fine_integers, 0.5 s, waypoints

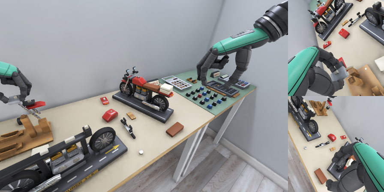R 467 -300 291, 0 1 -100, 57 82 0, 42, tips 15 18 124, 24 75 125, 6 75 125, -10 40 66, -21 39 59. L 634 278 184, 0 2 -100, -38 93 2, 21, tips 15 -29 124, 23 -65 125, 6 -65 125, -11 -43 56, -22 -42 51. Base. Camera 215 -23 429, 81 -24 -54, -24 -97 7
46662,-30024,29107,-9445,-29933,-78,4164,1525,1829,12410,2364,7466,12542,606,7518,12520,-975,4009,6612,-2149,3925,5928,63375,27797,18355,-6020,30752,275,2099,1486,-2881,12397,2349,-6471,12531,579,-6489,12487,-1054,-4252,5580,-2207,-4185,5072,0,0,0

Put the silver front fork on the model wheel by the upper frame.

46660,-30063,29105,-9444,-29934,-82,4189,1505,1775,12392,2367,7463,12544,603,7523,12516,-977,4012,6627,-2131,3925,5930,60092,22154,25955,-6292,30719,144,608,1786,-5483,11418,2160,-5050,12046,539,-5291,11985,-1077,-4275,5559,-2161,-4185,5060,-4,14,4
